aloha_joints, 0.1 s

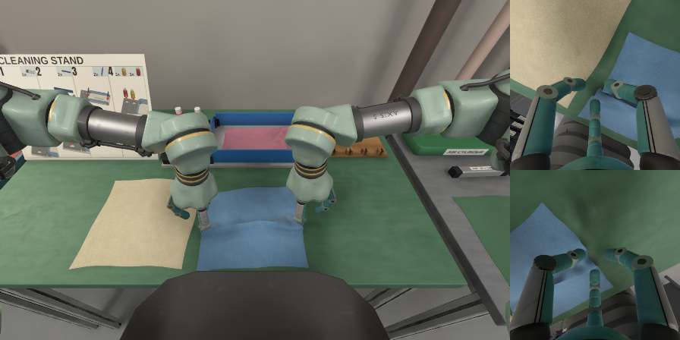R joints 96 29 -106 119 -123 101 30, 408 -127 49, 0 -13 -99, -87 -48 7, 33, tips 0 -25 147, 21 12 146, -21 12 146. L joints 94 31 -103 123 -126 104 29, 393 137 49, 0 13 -99, 86 -50 -7, 33, tips 0 25 146, 22 -12 146, -21 -12 146. Torso joints 350. Base. Head 0 48. Camera 105 0 532, 67 0 -75, 0 -100 0
[1.643, 0.540, -1.800, 2.152, -2.196, 1.821, 0.510, 0.23, 0.000, 0.025, 0.146, 0.022, -0.012, 0.146, -0.021, -0.012, 0.146, 1.681, 0.500, -1.845, 2.081, -2.141, 1.761, 0.518, 0.24, 0.000, -0.025, 0.147, 0.021, 0.012, 0.146, -0.021, 0.012, 0.146, 0.350, 0.000, 0.000, 0.000, -0.001, 0.838]

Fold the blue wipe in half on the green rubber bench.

[1.640, 0.520, -1.795, 2.143, -2.195, 1.823, 0.519, 0.24, 0.000, 0.025, 0.147, 0.022, -0.012, 0.147, -0.022, -0.012, 0.146, 1.678, 0.483, -1.840, 2.072, -2.140, 1.762, 0.526, 0.24, 0.000, -0.025, 0.147, 0.022, 0.012, 0.147, -0.022, 0.012, 0.146, 0.350, 0.000, 0.000, 0.000, 0.000, 0.838]
